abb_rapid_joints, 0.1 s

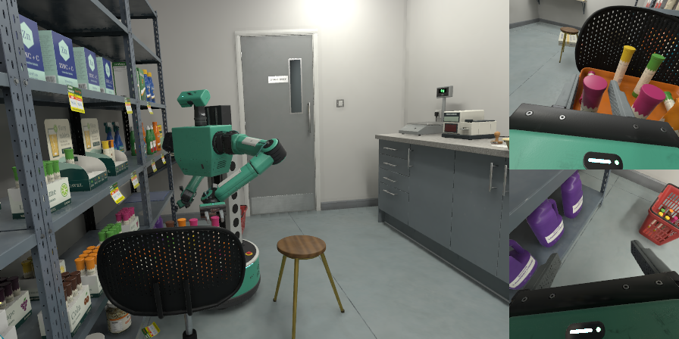R joints -66 7 -13 128 135 107 121, -68 -345 533, -43 -70 -56, -90 32 29, 110. L joints 86 69 -124 114 -8 -92 -56, 580 537 757, 69 71 -14, 72 -70 0, 46. Torso joints 456. Base. Camera 1530 1391 1170, -81 -56 -17, -56 83 -5
T_ROB_R: MoveAbsJ [-65.9,7.2,-13.3,128.5,134.7,107.1,121.1], vmax, fine, tool0;
T_ROB_R: g_MoveTo 110.0;
T_ROB_L: MoveAbsJ [86.4,68.7,-124.0,114.1,-8.1,-91.7,-56.4], vmax, fine, tool0;
T_ROB_L: g_MoveTo 46.1;
Set_torso [455.6];
Set_base [0.0,0.0,0.0];

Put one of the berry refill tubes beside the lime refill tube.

T_ROB_L: MoveAbsJ [86.3,68.5,-124.1,114.0,-8.3,-92.0,-56.7], vmax, fine, tool0;
T_ROB_L: g_MoveTo 28.1;
Set_base [0.2,0.0,0.0];
